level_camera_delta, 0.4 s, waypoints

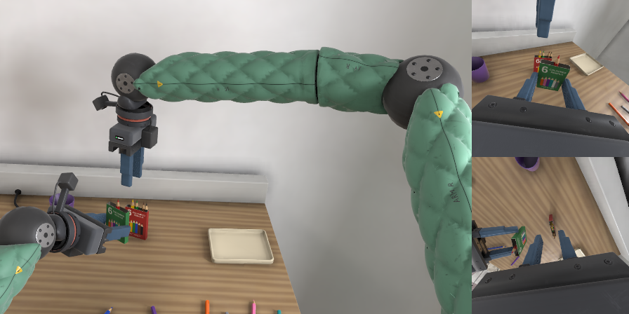R -142 550 941, 0 100 -1, 30 1 95, 32. L -159 606 843, 49 39 78, 85 0 -53, 48. Camera 697, 6 46 89, 99 -13 0

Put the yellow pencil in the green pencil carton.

R501535503501499500500 L500499499500500500497
